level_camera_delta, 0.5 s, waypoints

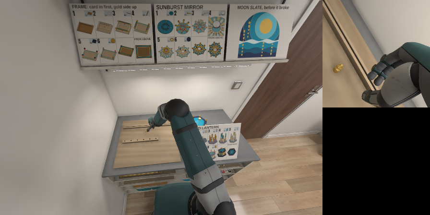R -81 789 605, 3 100 9, -47 -6 88, 19, tips 15 30 124, 24 63 125, 6 64 126. Base. Camera 1706, 0 68 74, 100 0 0

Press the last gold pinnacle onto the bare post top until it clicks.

R436518503502493504501t500500500i500500500m500500500 B500500500
